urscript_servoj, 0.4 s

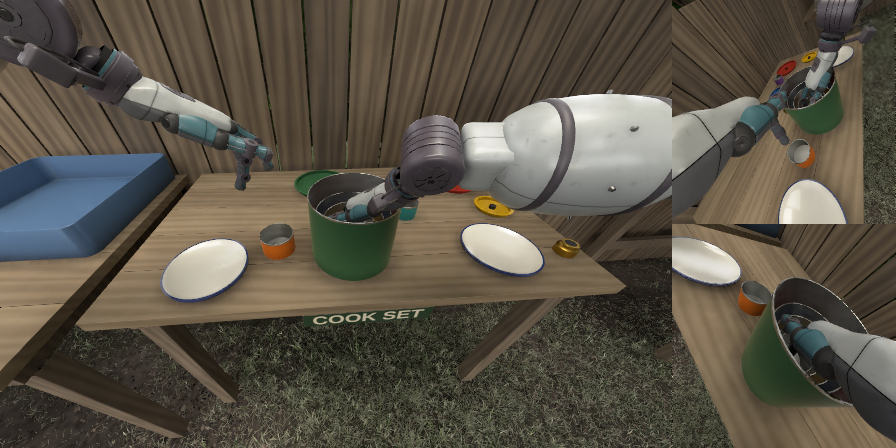R joints -43 127 82 129 72 -67 49, 626 -102 76, -10 -9 -99, 86 50 -13, 0, tips 73 129 90, 31 93 156, 5 159 148. L joints 131 63 -71 122 97 -72 11, 633 175 240, 0 1 -100, -64 77 0, 0, tips 73 -128 91, 30 -86 154, 6 -161 147. Torso joints 279. Base. Head -4 39. Camera 263 -6 439, 77 -5 -63, -7 -100 0
servoj([-0.7539, 2.2099, 1.4234, 2.2453, 1.2558, -1.1620, 0.8595]) # right
rq_move(255) # right
set_thumb([0.073, 0.129, 0.090]) # right
set_index([0.031, 0.093, 0.156]) # right
set_middle([0.005, 0.159, 0.148]) # right
servoj([2.2802, 1.1063, -1.2421, 2.1279, 1.6924, -1.2550, 0.1919]) # left
rq_move(255) # left
set_thumb([0.073, -0.128, 0.091]) # left
set_index([0.030, -0.086, 0.154]) # left
set_middle([0.006, -0.161, 0.147]) # left
set_torso([0.279])
set_base([0.000, 0.000, 0.0000])
set_head([-0.0661, 0.6840])

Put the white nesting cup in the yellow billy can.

servoj([-0.7523, 2.2162, 1.4208, 2.2421, 1.2588, -1.1705, 0.8569]) # right
set_thumb([0.073, 0.129, 0.091]) # right
set_index([0.031, 0.099, 0.156]) # right
set_middle([0.006, 0.162, 0.146]) # right
servoj([2.2799, 1.1060, -1.2422, 2.1269, 1.6924, -1.2549, 0.1912]) # left
